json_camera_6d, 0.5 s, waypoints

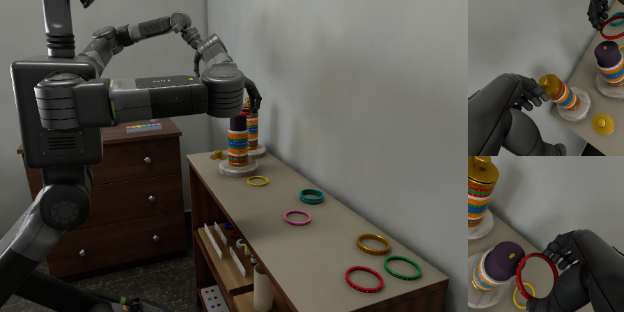R 24 -154 1132, 0 94 33, 90 -15 41, 64, tips 16 8 125, 21 88 125, 4 86 125, -12 82 121, -28 83 109. L -101 -320 1330, 1 94 33, -98 -5 18, 67, tips 15 -6 124, 21 -88 125, 4 -88 125, -13 -88 121, -27 -90 108. Base. Camera 475, -1 -94 -34
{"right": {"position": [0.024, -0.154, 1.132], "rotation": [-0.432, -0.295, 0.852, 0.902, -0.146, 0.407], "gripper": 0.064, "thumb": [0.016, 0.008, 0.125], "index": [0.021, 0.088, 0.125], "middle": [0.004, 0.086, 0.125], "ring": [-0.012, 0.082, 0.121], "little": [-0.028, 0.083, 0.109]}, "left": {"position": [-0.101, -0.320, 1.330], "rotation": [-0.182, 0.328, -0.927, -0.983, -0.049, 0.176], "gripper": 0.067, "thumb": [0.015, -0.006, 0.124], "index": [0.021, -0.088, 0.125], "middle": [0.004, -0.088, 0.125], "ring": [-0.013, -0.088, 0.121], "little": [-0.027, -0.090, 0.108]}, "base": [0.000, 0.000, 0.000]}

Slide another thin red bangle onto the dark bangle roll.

{"right": {"position": [0.016, -0.172, 1.179], "rotation": [-0.463, -0.296, 0.835, 0.886, -0.165, 0.433], "gripper": 0.049, "thumb": [0.017, 0.026, 0.124], "index": [0.021, 0.075, 0.124], "middle": [0.004, 0.081, 0.125], "ring": [-0.013, 0.082, 0.121], "little": [-0.028, 0.084, 0.109]}, "left": {"position": [-0.101, -0.320, 1.330], "rotation": [-0.182, 0.329, -0.926, -0.983, -0.049, 0.176], "gripper": 0.067, "thumb": [0.015, -0.006, 0.124], "index": [0.022, -0.088, 0.125], "middle": [0.004, -0.088, 0.125], "ring": [-0.013, -0.088, 0.121], "little": [-0.027, -0.090, 0.108]}, "base": [0.000, 0.000, 0.000]}
